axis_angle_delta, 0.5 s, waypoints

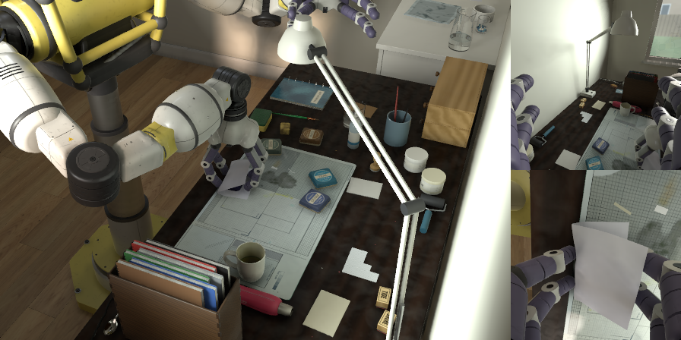R 536 49 769, 1 0 -100, 90 43 1, 60, tips 29 -43 234, 29 43 234, -29 43 235, -29 -51 235. L 663 349 1210, 61 -79 -7, -79 -61 3, 202, tips 29 117 235, 29 -117 234, -29 -117 234, -29 117 234. Camera 1443 -1003 1953, -48 60 -64, 79 61 -1

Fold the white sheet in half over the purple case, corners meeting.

right position: 0.2 0.0 0.0; rotation: 0.34 -0.71 0.62 0.4; gripper: 10.4; thumb: 0.0 -2.2 0.0; index: 0.0 2.3 0.0; middle: 0.0 2.1 0.0; ring: 0.0 -1.4 -0.1
left position: 0.0 0.0 0.0
